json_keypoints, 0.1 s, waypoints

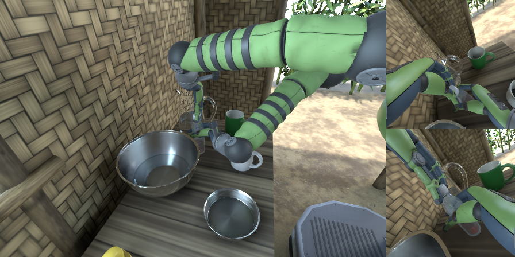R 840 74 82, 90 -10 -42, -11 -99 0, 19, tips 15 25 148, 23 62 143, 6 56 143. L 808 61 170, -1 5 -100, -18 98 5, 32, tips 15 -19 147, 23 -65 144, 6 -66 144. Camera 616 634 528, 28 -77 -56, -95 -31 -5
{"right": {"points": [731.8, 85.5, 132.3, 842.2, 93.2, 82.0, 837.9, 54.2, 81.9], "thumb": [14.9, 25.1, 147.9], "index": [23.1, 62.4, 142.7], "middle": [6.0, 56.4, 142.7]}, "left": {"points": [808.9, 55.3, 289.8, 803.1, 86.4, 171.2, 812.3, 35.3, 168.7], "thumb": [15.0, -18.5, 146.9], "index": [23.0, -65.4, 143.7], "middle": [5.8, -65.8, 143.6]}}

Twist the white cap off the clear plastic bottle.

{"right": {"points": [731.9, 85.4, 132.3, 841.5, 85.8, 81.9, 838.8, 61.3, 81.8], "thumb": [16.0, 37.2, 146.5], "index": [22.0, 53.5, 140.8], "middle": [6.0, 49.9, 140.1]}, "left": {"points": [809.0, 55.3, 289.6, 803.4, 85.5, 171.0, 812.2, 36.4, 168.6], "thumb": [15.0, -21.3, 146.7], "index": [22.9, -62.6, 143.0], "middle": [5.8, -64.3, 142.9]}}
